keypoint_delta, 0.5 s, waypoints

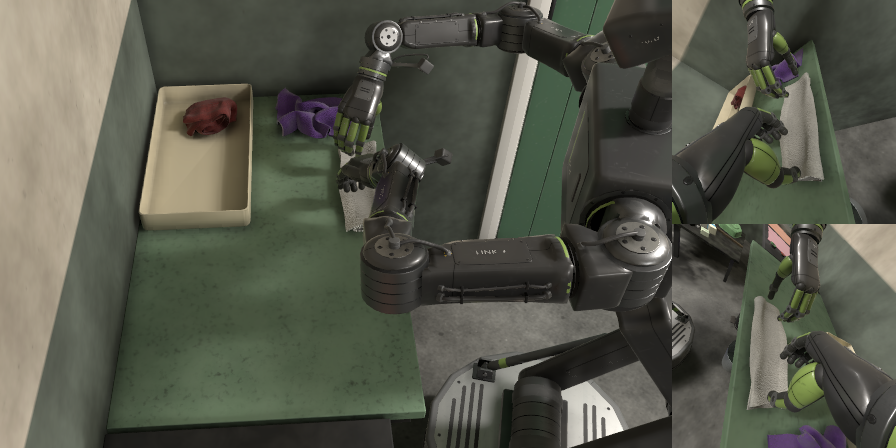R 56 1040 1188, -9 99 -6, -36 -9 -93, 54, tips 15 12 124, 21 81 126, 4 81 125, -13 82 121, -27 84 109. L 62 1041 1027, -10 99 5, 41 9 -91, 54, tips 15 -12 125, 21 -81 125, 4 -81 125, -12 -82 121, -27 -83 109. Base. Camera 1959, 0 74 68, 100 0 0

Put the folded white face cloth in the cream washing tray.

R480500485498495522545510512t500500500i500500500m500500500l500500500 L479499513500494475548509498t500500500i500500500m500499500r500500501l500500500 B500500500
